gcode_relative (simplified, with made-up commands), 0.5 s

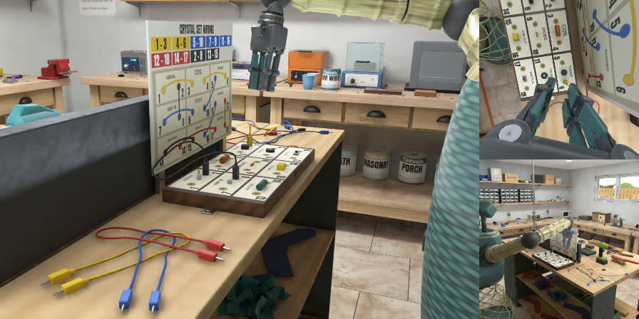R 728 -320 1081, 2 18 -98, 99 -17 -1, 24. Base. Camera 52 684 1219, 57 -77 -27, -80 -60 2

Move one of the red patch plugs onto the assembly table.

G91 G1 X34.7 Y-108.1 Z-22.0 A0.9 B-0.4 C-11.3 S24.1
